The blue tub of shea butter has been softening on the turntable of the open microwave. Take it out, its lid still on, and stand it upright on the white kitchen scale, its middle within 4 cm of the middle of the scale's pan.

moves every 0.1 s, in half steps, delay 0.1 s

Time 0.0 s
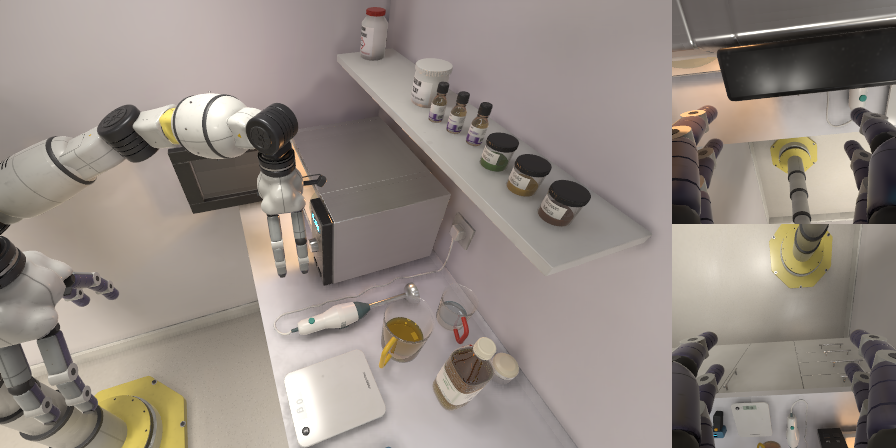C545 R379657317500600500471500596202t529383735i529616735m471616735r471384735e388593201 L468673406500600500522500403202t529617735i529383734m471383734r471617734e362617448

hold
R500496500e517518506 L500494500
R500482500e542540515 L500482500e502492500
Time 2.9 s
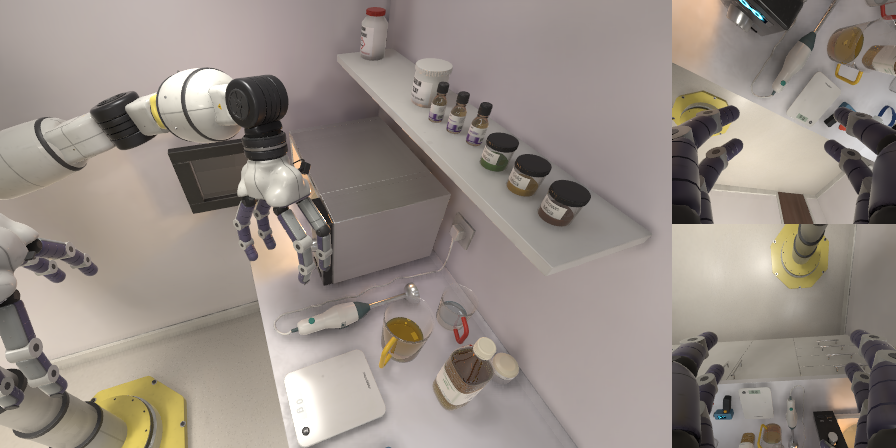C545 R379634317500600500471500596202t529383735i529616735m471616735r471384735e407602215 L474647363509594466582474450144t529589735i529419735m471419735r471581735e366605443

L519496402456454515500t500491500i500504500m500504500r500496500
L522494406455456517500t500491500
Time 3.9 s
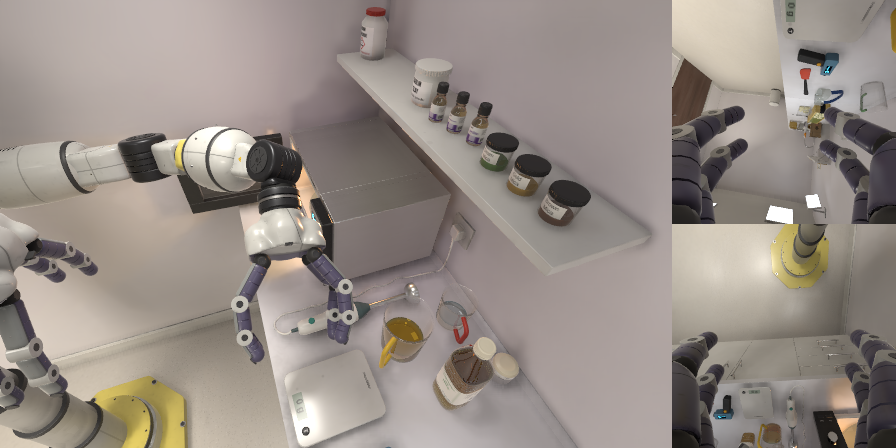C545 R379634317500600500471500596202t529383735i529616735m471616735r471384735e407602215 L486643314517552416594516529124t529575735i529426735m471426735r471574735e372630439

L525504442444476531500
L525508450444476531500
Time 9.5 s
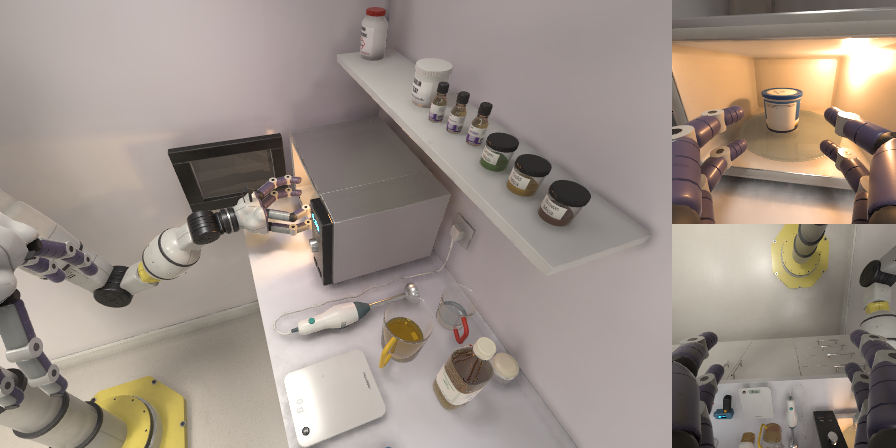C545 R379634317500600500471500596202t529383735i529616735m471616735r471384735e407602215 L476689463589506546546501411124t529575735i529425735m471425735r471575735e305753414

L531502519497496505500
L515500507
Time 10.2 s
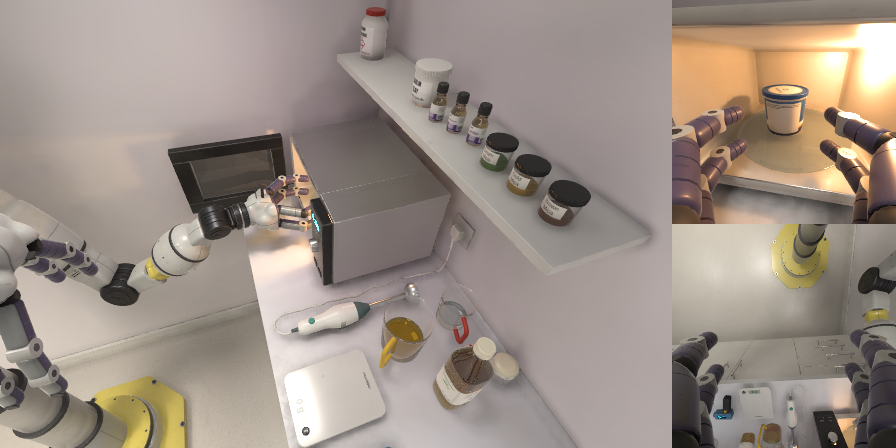C545 R379634317500600500471500596202t529383735i529616735m471616735r471384735e407602215 L482690467587510548548500412124t529575735i529425735m471425735r471575735e313749413

L526510512
L544516522e523486515
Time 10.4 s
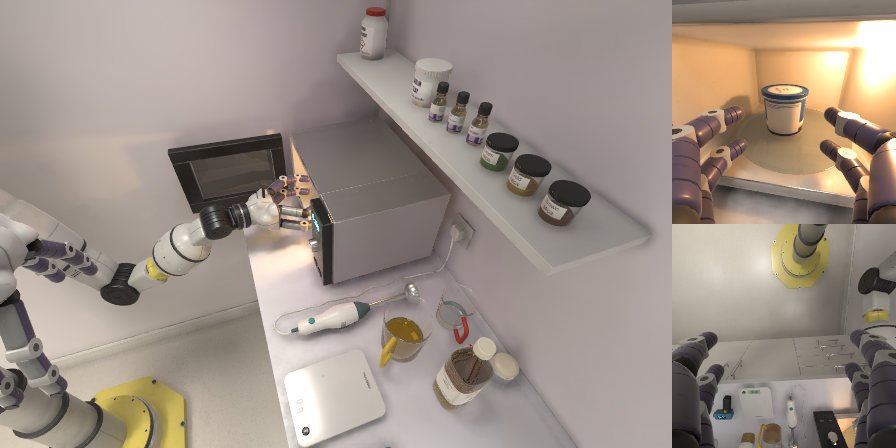C545 R379634317500600500471500596202t529383735i529616735m471616735r471384735e407602215 L483691467587510548548501412124t529575735i529425735m471425735r471575735e313749413

L555520528e530480521
L559522531e534476522
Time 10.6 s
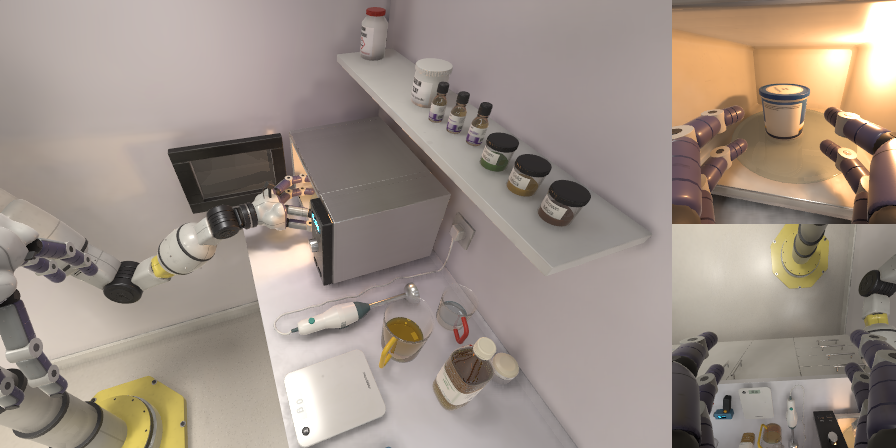C545 R379634317500600500471500596202t529383735i529616735m471616735r471384735e407602215 L488693470587510548548500413124t529575735i529425735m471425735r471575735e316747415

L559516529e535474520
L553510528e535474520
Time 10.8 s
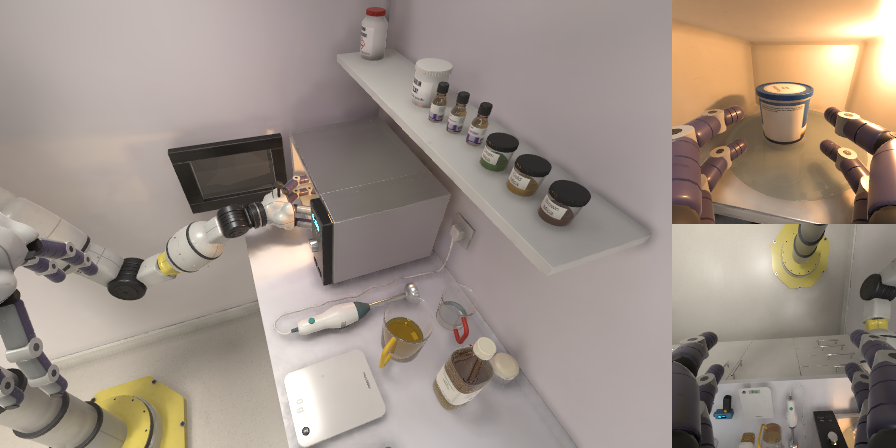C545 R379634317500600500471500596202t529383735i529616735m471616735r471384735e407602215 L495695473587510548549500413124t529575735i529425735m471425735r471575735e319745416

L548504526e532476521
L544502526e530476521
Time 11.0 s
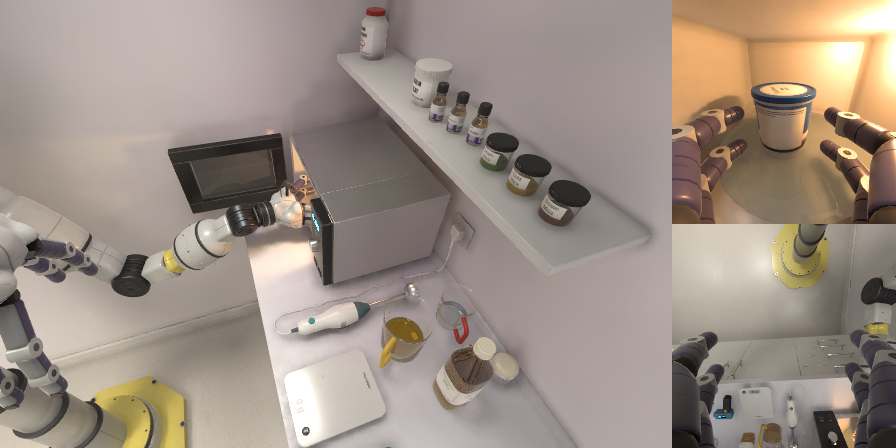C545 R379634317500600500471500596202t529383735i529616735m471616735r471384735e407602215 L501696476587510548549501413124t529575735i529425735m471425735r471575735e323742418

L542502523e530474521
L537500520e525476518
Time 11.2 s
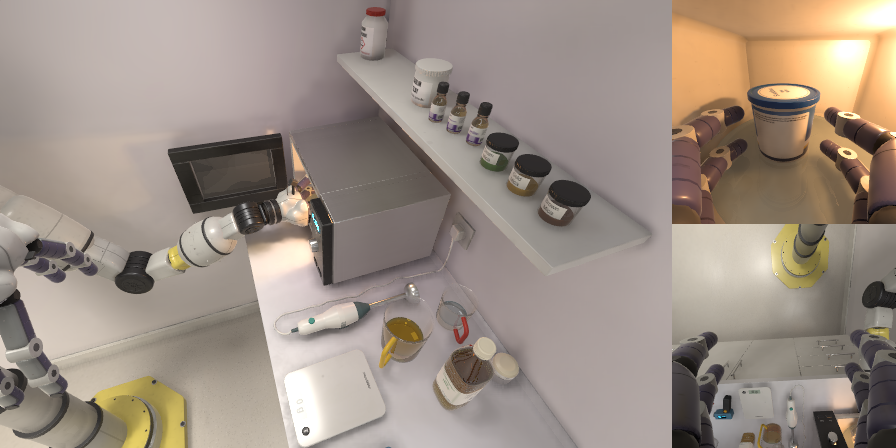C545 R379634317500600500471500596202t529383735i529616735m471616735r471384735e407602215 L506696479587510548549500413124t529575735i529425735m471425735r471575735e327739420

L527500516e519482514
L516498510e512490511
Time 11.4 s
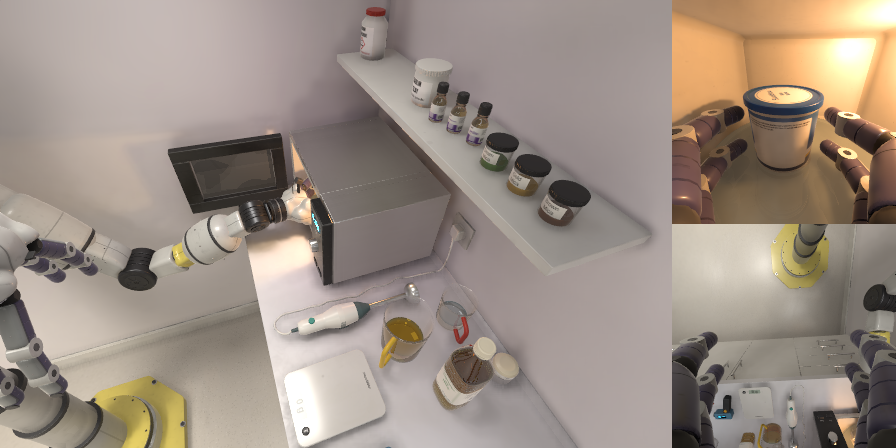C545 R379634317500600500471500596202t529383735i529616735m471616735r471384735e407602215 L509696481587510548549500413124t529575735i529425735m471425735r471575735e330736421

hold
hold
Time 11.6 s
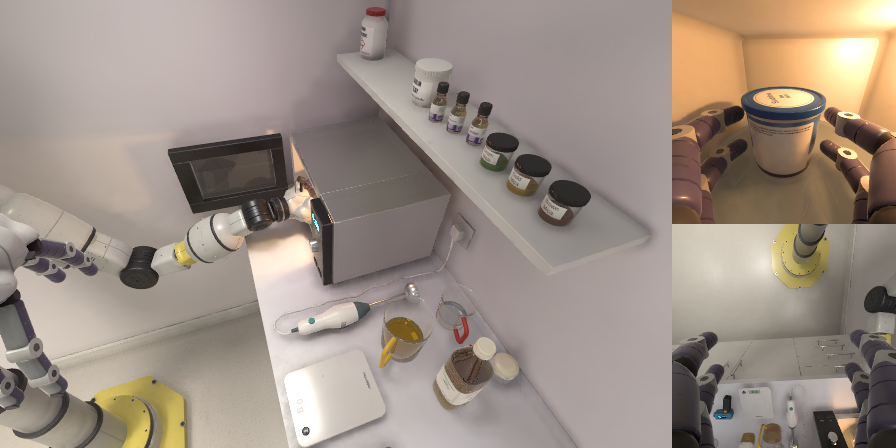C545 R379634317500600500471500596202t529383735i529616735m471616735r471384735e407602215 L511696482587510548548501412124t529575735i529425735m471425735r471575735e331735422

hold
hold
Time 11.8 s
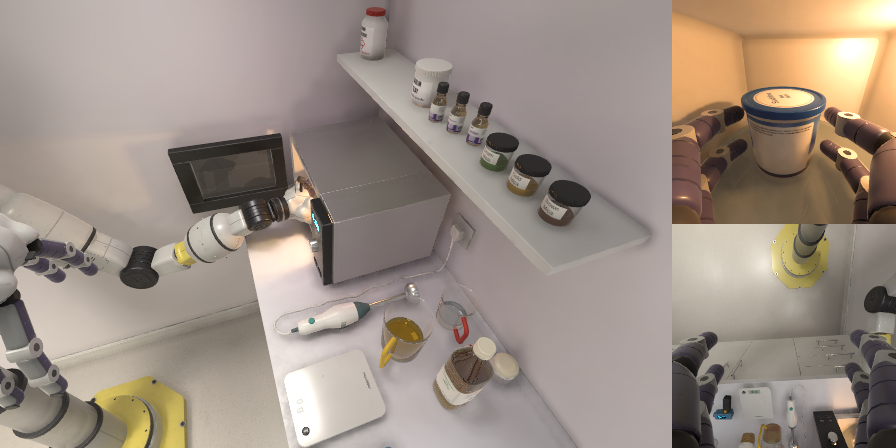C545 R379634317500600500471500596202t529383735i529616735m471616735r471384735e407602215 L511696482587510548548501412124t529575735i529425735m471425735r471575735e331735422

Lt500496500i500505500m500505500r500495500
hold
Lt500496500i500505500
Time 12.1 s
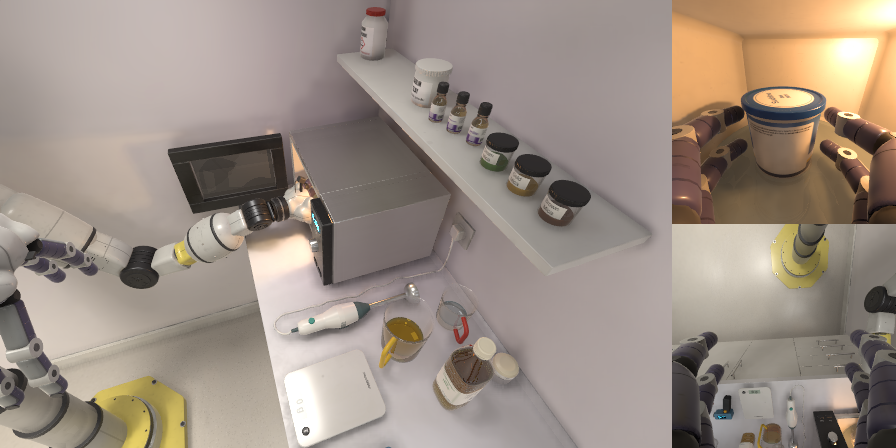C545 R379634317500600500471500596202t529383735i529616735m471616735r471384735e407602215 L511696482587510548548501412122t529574735i529426735m471426735r471574735e331735422

Lt500496500i500505500m500505500r500495500
Lt500496500i500505500m500505500r500495500
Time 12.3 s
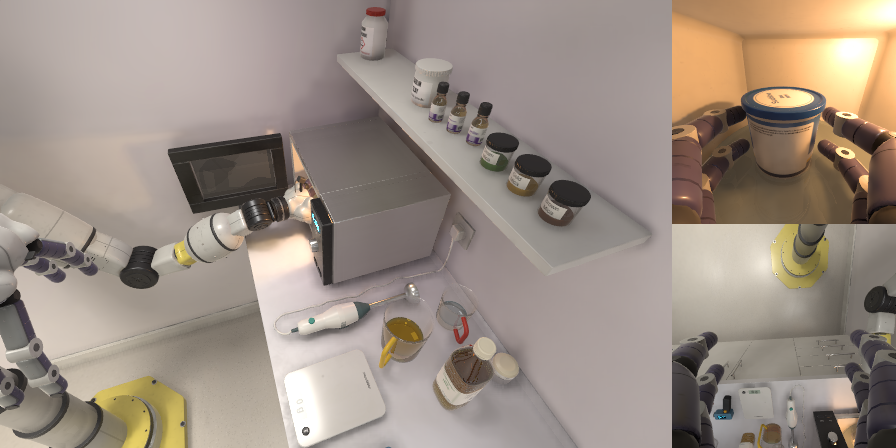C545 R379634317500600500471500596202t529383735i529616735m471616735r471384735e407602215 L511696482587510548548500412116t529571735i529430735m471430735r471570735e331735422

Lt500496500i500505500m500505500r500495500
Lt500496500i500505500m500505500r500495500
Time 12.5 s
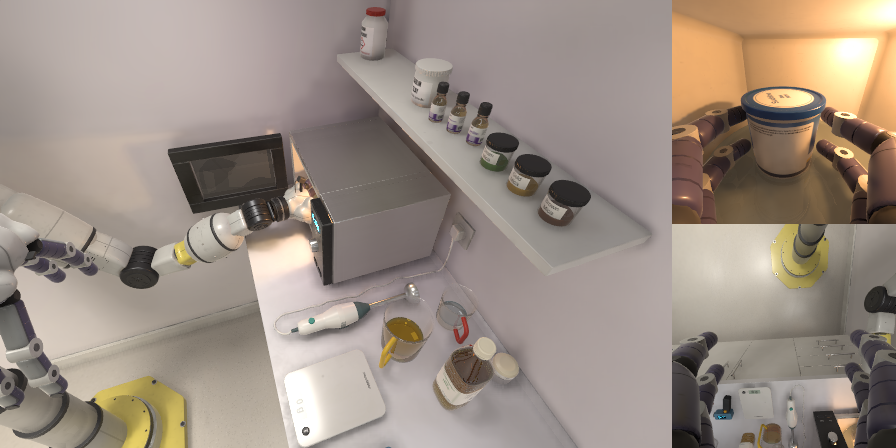C545 R379634317500600500471500596202t529383735i529616735m471616735r471384735e407602215 L511696482587510548548501412110t529568735i529433735m471433735r471567735e331735422

Lt500495500i500500499m500505500r500495500
Lt500495500i500499500m500505500r500495500
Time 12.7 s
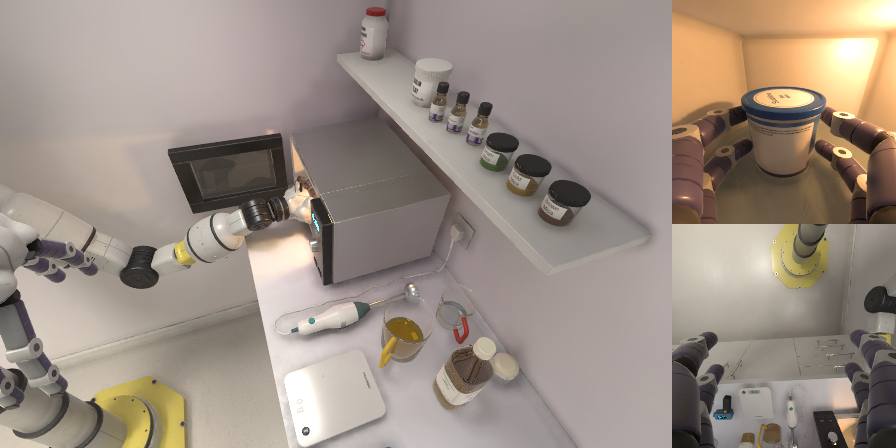C545 R379634317500600500471500596202t529383735i529616735m471616735r471384735e407602215 L511696482587510548548500412106t529566735i529434735m471435735r471565735e331735422

Lt500495500i500499500m500505500r500495500
Lt500500499m500501500r500495500
